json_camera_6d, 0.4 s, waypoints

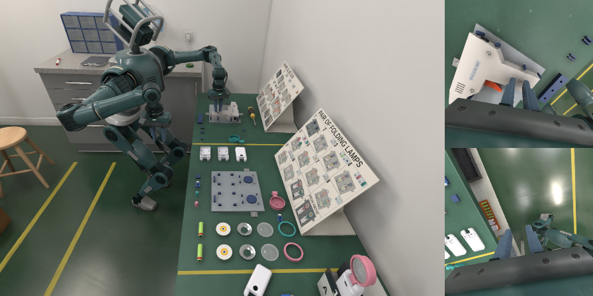R -268 -41 981, -3 79 62, -100 -6 2, 29. L -25 -222 1325, -4 79 61, -93 19 -32, 16. Base. Camera 695, 4 -79 -61
{"right": {"position": [-0.268, -0.041, 0.981], "rotation": [-0.049, 0.616, -0.786, -0.998, -0.057, 0.017], "gripper": 0.029}, "left": {"position": [-0.025, -0.222, 1.325], "rotation": [0.367, 0.580, -0.727, -0.929, 0.193, -0.315], "gripper": 0.016}, "base": [0.000, 0.000, 0.000]}

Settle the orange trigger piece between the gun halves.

{"right": {"position": [-0.268, -0.041, 0.981], "rotation": [-0.049, 0.616, -0.786, -0.998, -0.057, 0.018], "gripper": 0.029}, "left": {"position": [-0.018, -0.240, 1.341], "rotation": [0.785, 0.404, -0.470, -0.618, 0.458, -0.639], "gripper": 0.019}, "base": [0.000, 0.000, 0.000]}
